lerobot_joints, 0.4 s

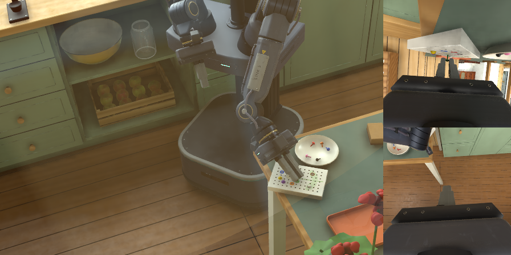R joints -72 48 -44 96 49 30 130, 465 166 927, 37 47 -80, 79 -61 0, 0. L joints 16 48 -4 86 -111 55 -48, 588 531 818, 33 82 -46, -93 37 -1, 9. Torso joints 417. Camera 1577 965 2032, -57 -45 -68, -54 84 -10
{"right_j1.pos": -72.1, "right_j2.pos": 47.7, "right_j3.pos": -43.9, "right_j4.pos": 95.7, "right_j5.pos": 49.0, "right_j6.pos": 30.3, "right_j7.pos": 129.5, "right_grip.pos": 0, "left_j1.pos": 15.8, "left_j2.pos": 48.3, "left_j3.pos": -4.4, "left_j4.pos": 85.9, "left_j5.pos": -110.6, "left_j6.pos": 54.6, "left_j7.pos": -48.1, "left_grip.pos": 8, "t1.pos": 417.0}

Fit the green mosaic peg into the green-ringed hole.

{"right_j1.pos": -72.1, "right_j2.pos": 47.7, "right_j3.pos": -43.9, "right_j4.pos": 95.6, "right_j5.pos": 49.0, "right_j6.pos": 30.4, "right_j7.pos": 129.5, "right_grip.pos": 0, "left_j1.pos": 15.8, "left_j2.pos": 49.2, "left_j3.pos": -4.5, "left_j4.pos": 85.7, "left_j5.pos": -111.1, "left_j6.pos": 54.7, "left_j7.pos": -47.2, "left_grip.pos": 0, "t1.pos": 416.9}
